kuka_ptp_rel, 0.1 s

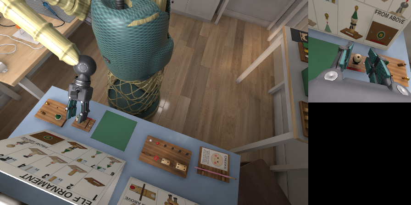R joints 135 7 68 132 65 61 116, 530 192 94, 67 26 -70, 35 -94 0, 44. Torso joints 408. Base. Camera 521 574 734, -39 -24 -89, -65 76 8

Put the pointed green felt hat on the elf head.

PTP_REL {A1 0.64, A2 1.59, A3 -0.03, A4 0.98, A5 0.43, A6 -0.25, A7 -0.78}
